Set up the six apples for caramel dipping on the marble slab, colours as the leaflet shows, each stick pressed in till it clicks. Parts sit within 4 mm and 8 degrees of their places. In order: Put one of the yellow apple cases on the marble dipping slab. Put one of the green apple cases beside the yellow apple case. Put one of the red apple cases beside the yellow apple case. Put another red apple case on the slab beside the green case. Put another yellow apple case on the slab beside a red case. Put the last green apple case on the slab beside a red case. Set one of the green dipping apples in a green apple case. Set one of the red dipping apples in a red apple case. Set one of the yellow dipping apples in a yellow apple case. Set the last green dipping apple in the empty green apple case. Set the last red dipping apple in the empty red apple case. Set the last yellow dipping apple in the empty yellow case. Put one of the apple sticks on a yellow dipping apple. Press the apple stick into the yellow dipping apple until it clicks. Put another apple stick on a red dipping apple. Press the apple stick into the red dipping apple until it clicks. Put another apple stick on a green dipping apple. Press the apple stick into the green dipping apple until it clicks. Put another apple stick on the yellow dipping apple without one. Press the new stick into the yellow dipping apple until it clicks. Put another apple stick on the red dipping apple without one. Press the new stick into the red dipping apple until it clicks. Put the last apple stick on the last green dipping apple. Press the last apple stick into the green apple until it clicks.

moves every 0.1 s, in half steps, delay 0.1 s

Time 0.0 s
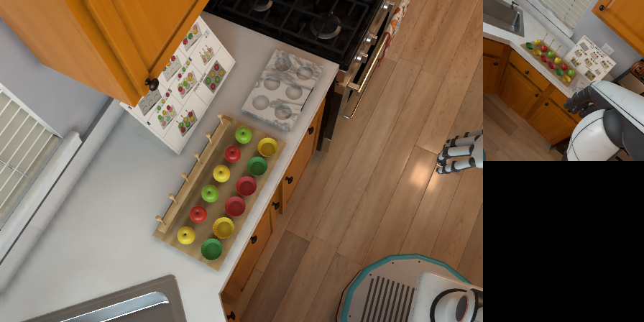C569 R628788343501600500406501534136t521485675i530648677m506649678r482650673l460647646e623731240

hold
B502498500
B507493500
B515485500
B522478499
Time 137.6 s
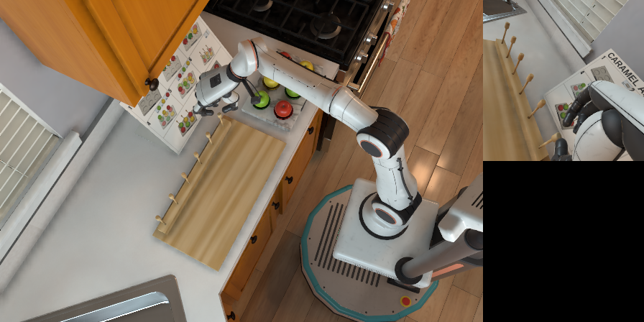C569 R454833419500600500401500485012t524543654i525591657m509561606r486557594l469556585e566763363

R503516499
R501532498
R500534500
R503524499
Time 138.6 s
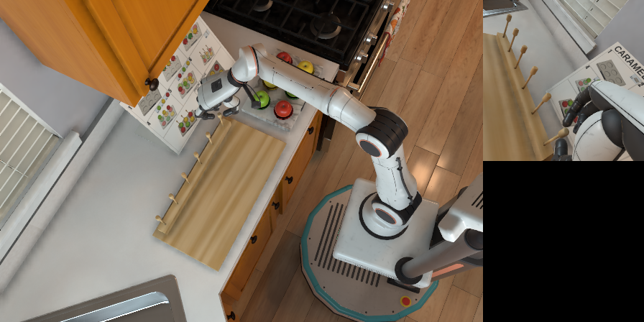C569 R454840419500600500401500485011t524543654i525591657m509561606r486557594l469556585e566763363

Ri500495500
Ri500495500
Rt500502501i500495500
Rt500502500i501494499
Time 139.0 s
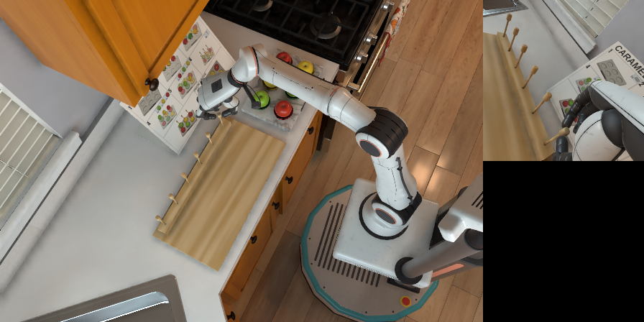C569 R454840419500600500401500485004t524548654i525586657m509561606r486557594l469556585e566763363

Rt500503500i501494500
Rt500504500i501495500
Rt500502499i500498499m500500499
Rt501506496i501494495m500500496r500501496l501500497
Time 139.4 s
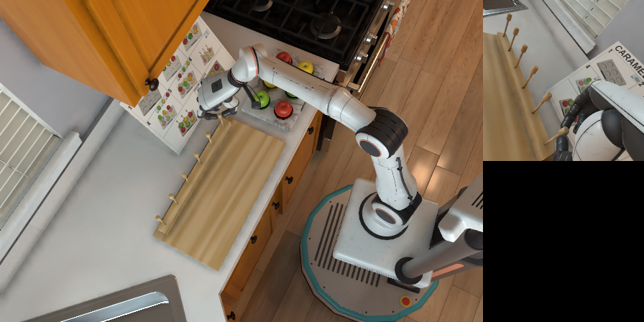C569 R454840419500600500401500485000t524550656i526581658m509561606r486557594l469556585e566763363

R504494497t502510494i502490493m500499495r500500496l501501496
R506490497t502511495m500500495r500500496
R506480497i502490495m500500495r499500496l501501496
R505472498t501511496m500500495r499500496
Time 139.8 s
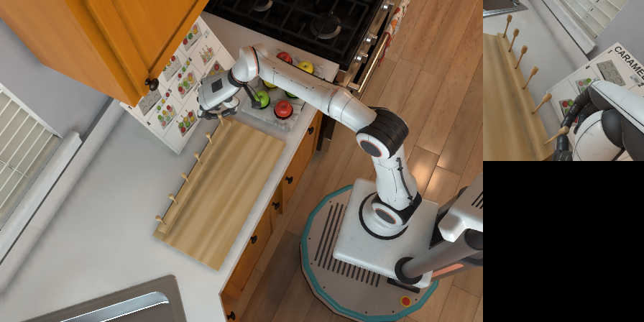C569 R454839419500600500401500485000t525551654i526580656m509561601r486557590l470557581e566763363

R503460499m500500496r500501496l501501497
R503454499m500500496r500501496l500501497
R503454499m500500496r500501496l500501497
R505460503m500500496r500501496l500501497
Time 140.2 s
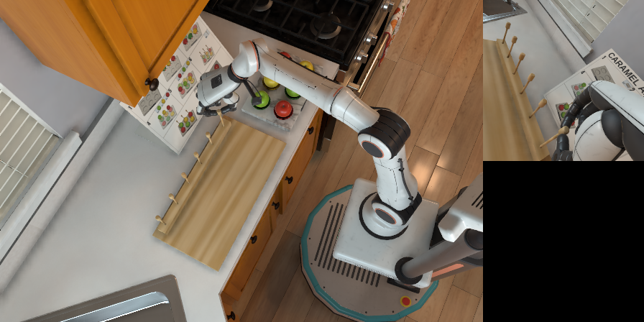C569 R455832419500600500401500485000t524551654i527580656m509561595r486558585l470558577e567762362

R525458516
R549454531m500502498r499502498l500501498
R569468544
R582490555
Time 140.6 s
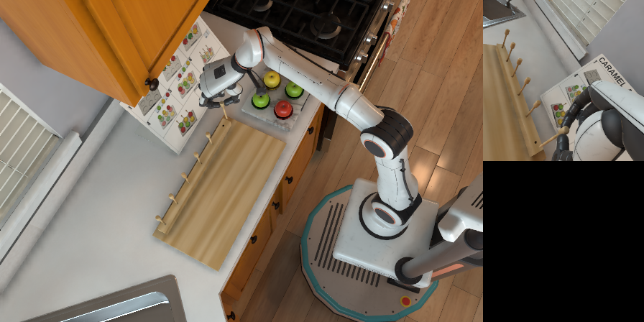C569 R460823422500600501401500485000t524551654i527580656m509562591r486559581l469559573e569762362

R584502559t502510495m500501499r500502499l500500499
R586500560
R588500561
R587500558
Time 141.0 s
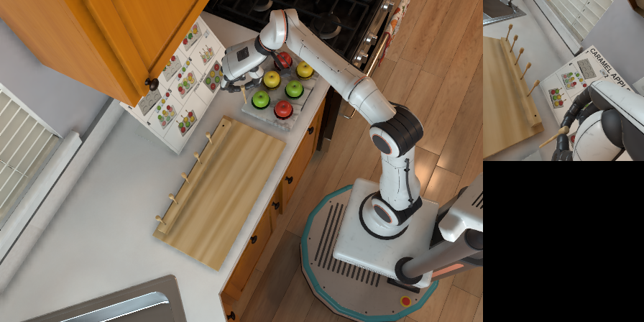C569 R477821435499600500401499485000t524551654i527580656m509564589r486561580l469560572e574761364

R587502558
R586502560
R586500560
R588500561
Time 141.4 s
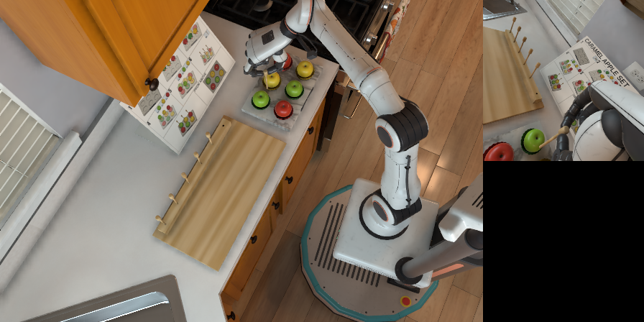C569 R496821449499600500401499485000t525551654i527580656m509564589r486561580l468559572e578761367

R588500561
R586502560
R583502556
R578502553
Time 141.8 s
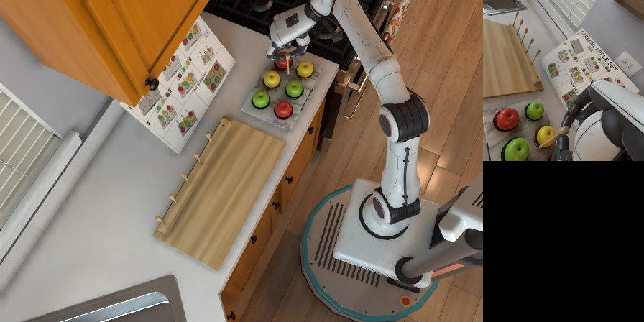C569 R514821462499600500401499485000t525551654i527580656m509564589r486561580l468559572e580763374

R558500540
R537502524
R518502509
hold
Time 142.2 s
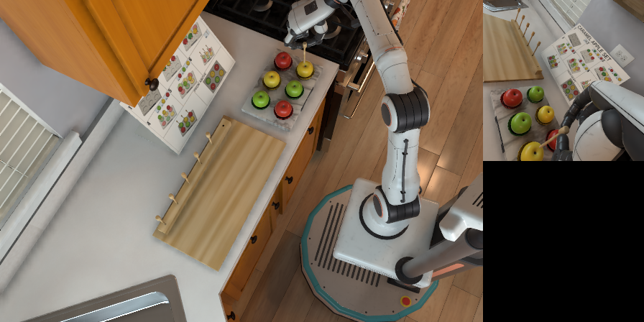C569 R528822472499600500401499485000t525551654i527580656m509564589r486561580l468559572e583766381

hold
hold
hold
R499498497
R497498496
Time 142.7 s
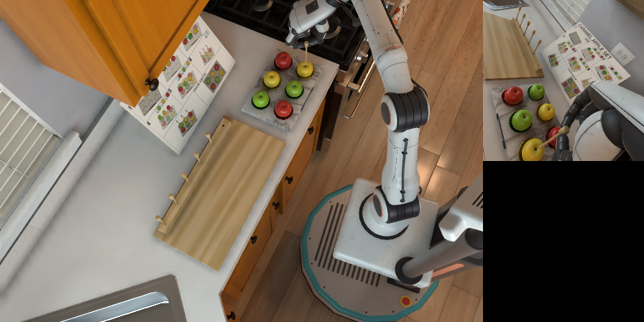C569 R528822472500600500401500485000t525551654i527580656m509564589r486561580l468559572e582766381

hold
hold
hold
R501516498
R498532499
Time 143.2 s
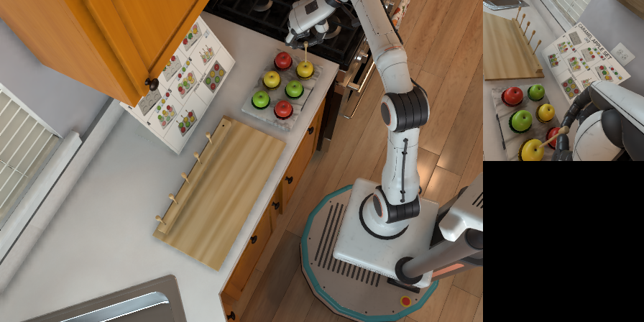C569 R527822472500600500401500485000t525551654i527580656m509564589r486561580l468559572e582766381

R500534500
R501526498
R504520497
R505516498
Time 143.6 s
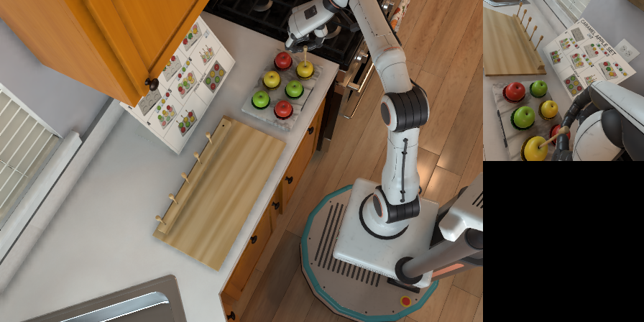C569 R527829472500600499401500485000t525551654i527580656m509564589r486561580l468559572e582766381

R507512499
R507510499
R505508498
hold
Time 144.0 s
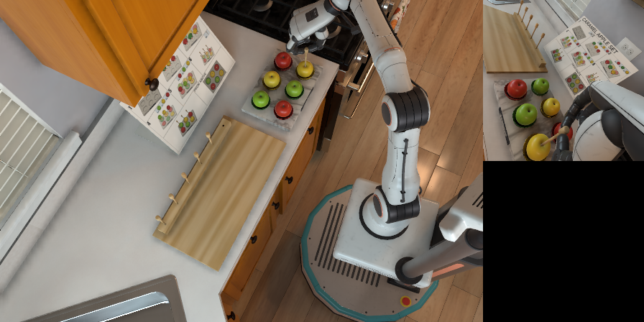C569 R529832472500600500401500485000t525551653i527580655m509564589r486561580l468559572e583766381

hold
R499502497t502508497i501492497
R499504497t500503499i500497499
Rt500499500i500501500
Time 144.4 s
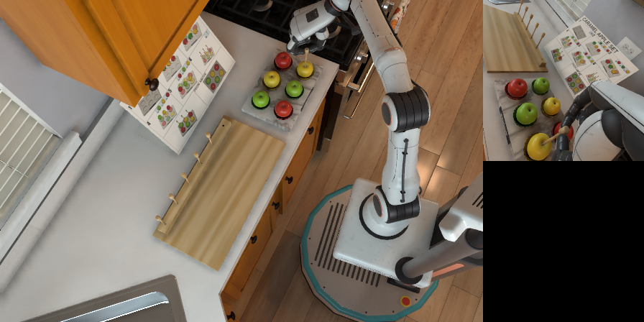C569 R529832472500600500401500485000t525551653i527580656m509564589r486561580l468559572e583766381

Rt500499500
Rt500498500i500502500
R501496498t500498500i500502500
R501470498t500494500i499507500m500499502r500499502l500499502
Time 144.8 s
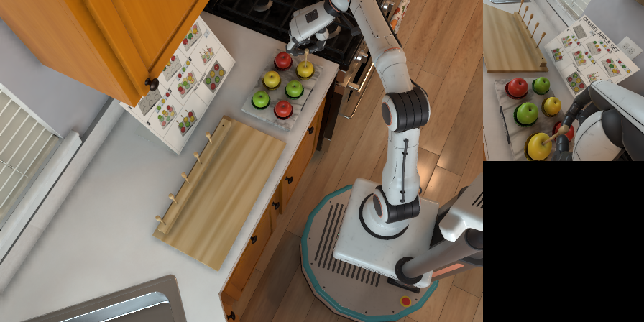C569 R528833472500600500401500485003t524549654i526582656m509564589r486561580l468559572e583766381

R505446498i499507500m500499508r500500505
R524456497t500496501i499506501m500497510r500497508l501497507
R541482499m500499510r500499504l501499504
R531504501m500500508r500496506l501498507
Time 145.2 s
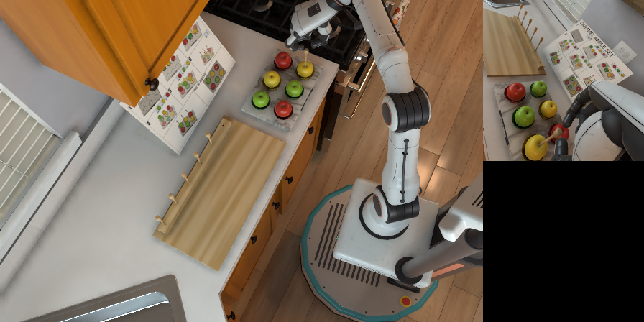C569 R532825472500600500401500485011t524543654i525590656m509561598r486559586l469557577e584765380

R512516499i499500500r500497505l501499506
R499524497
R499526497i499501501m500500501r500500503
R501532498i499503503m500500501r500501502l501500501
